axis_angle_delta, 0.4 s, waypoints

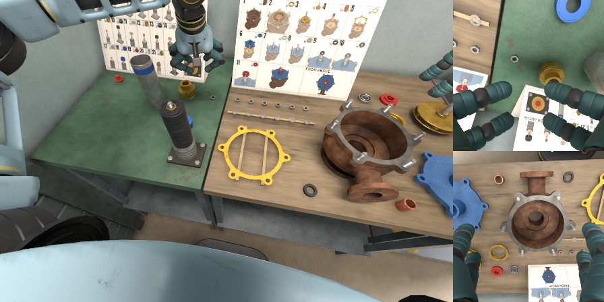R 402 -300 1120, 0 0 -100, 0 100 0, 112, tips 19 -66 131, 19 66 131, -19 66 131, -19 -66 131. L 562 186 976, 28 10 -96, -34 94 0, 28, tips 18 22 109, 19 -22 109, -19 -22 109, -19 22 109. Base. Camera 121 14 1288, 52 11 -85, 21 -98 0

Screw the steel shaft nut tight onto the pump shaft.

right position: 0.0 0.1 0.0; index: 0.0 0.0 0.0
left position: 5.6 0.1 -8.9; rotation: -0.13 0.17 0.98 37.9; gripper: 2.7; thumb: 0.0 0.0 0.0; index: 0.0 0.1 0.0; middle: 0.0 0.0 0.0; ring: 0.0 -0.1 0.0
base: 0.0 0.0 0.0
